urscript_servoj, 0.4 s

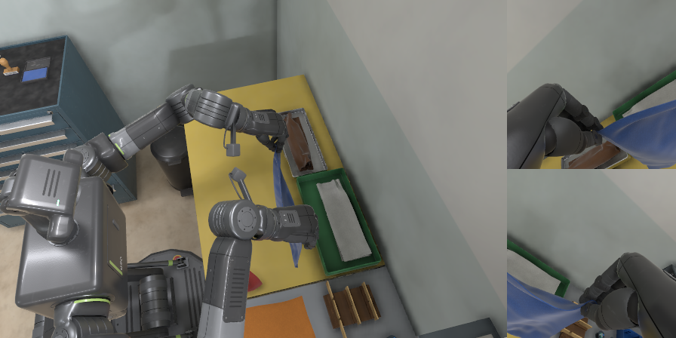R joints 123 34 -84 99 -108 87 -115, 554 -114 327, 17 0 -98, 98 -2 17, 0, tips 14 40 125, 22 50 126, 3 48 125, -12 47 122, -28 49 109. L joints 100 26 -51 98 52 -107 51, 559 117 327, 17 0 -99, -99 1 -17, 0, tips 14 -43 125, 22 -52 126, 4 -50 126, -13 -47 122, -28 -49 109. Torso joints 210. Base. Camera 431 -357 1037, 7 51 -86, 97 -23 -6
servoj([2.1547, 0.5977, -1.4701, 1.7306, -1.8887, 1.5263, -2.0012]) # right
rq_move(255) # right
set_thumb([0.014, 0.040, 0.125]) # right
set_index([0.022, 0.050, 0.126]) # right
set_middle([0.003, 0.048, 0.125]) # right
set_ring([-0.012, 0.047, 0.122]) # right
set_little([-0.028, 0.049, 0.109]) # right
servoj([1.7376, 0.4580, -0.8879, 1.7129, 0.9059, -1.8650, 0.8971]) # left
rq_move(255) # left
set_thumb([0.014, -0.043, 0.125]) # left
set_index([0.022, -0.052, 0.126]) # left
set_middle([0.004, -0.050, 0.126]) # left
set_ring([-0.013, -0.047, 0.122]) # left
set_little([-0.028, -0.049, 0.109]) # left
set_torso([0.210])
set_base([0.000, 0.000, 0.0000])

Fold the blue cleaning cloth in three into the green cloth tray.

servoj([2.1424, 0.5955, -1.4764, 1.6938, -1.8988, 1.5039, -2.0320]) # right
set_thumb([0.017, 0.057, 0.119]) # right
set_index([0.020, 0.040, 0.122]) # right
set_middle([0.004, 0.044, 0.123]) # right
set_ring([-0.012, 0.048, 0.122]) # right
set_little([-0.028, 0.050, 0.109]) # right
servoj([1.7359, 0.4561, -0.8986, 1.6724, 0.8960, -1.8274, 0.8770]) # left
rq_move(254) # left
set_thumb([0.017, -0.061, 0.119]) # left
set_index([0.020, -0.039, 0.121]) # left
set_middle([0.004, -0.045, 0.123]) # left
set_little([-0.027, -0.049, 0.109]) # left
set_torso([0.211])
set_base([0.000, 0.000, -0.0001])
